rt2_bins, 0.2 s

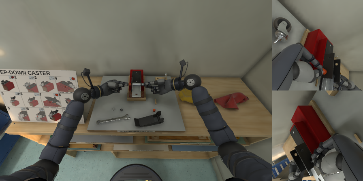R 541 -56 167, 1 100 0, 50 0 -87, 0, tips 15 44 122, 23 52 124, 6 51 122, -9 40 58, -21 39 53. L 542 56 165, 10 -99 -6, -86 -11 50, 0, tips 14 -40 124, 17 -51 125, 6 -43 70, -10 -41 62, -21 -40 56. Base. Head 0 50. Camera 127 0 606, 64 0 -77, 0 -100 0

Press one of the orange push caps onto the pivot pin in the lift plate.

0 128 128 128 128 128 128 254 127 118 131 129 133 129 128 133 130 128 127 134 128 127 133 128 128 128 128 128 128 255 129 120 125 129 137 125 128 128 126 128 127 127 128 127 127 128 128 128 128 128
